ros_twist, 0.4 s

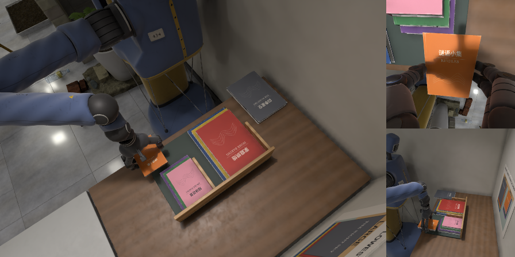R 532 -363 86, 1 7 -100, -1 -100 -7, 101, tips 0 -65 177, 15 59 178, -15 59 178. Base. Camera 958 -301 992, -41 16 -90, 55 83 -10

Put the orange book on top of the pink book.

twist: {linear: {x: 0.255, y: 0.074, z: 0.064}, angular: {x: 0.00, y: 0.00, z: 0.00}}
gripper: {position: 0.086}
thumb: {thumb_x: 0.000, thumb_y: 0.000, thumb_z: 0.000}
index: {index_x: 0.000, index_y: 0.000, index_z: 0.000}
middle: {middle_x: 0.000, middle_y: 0.000, middle_z: 0.000}
cmd_vel: {linear: {x: 0.000, y: 0.000}, angular: {z: 0.000}}
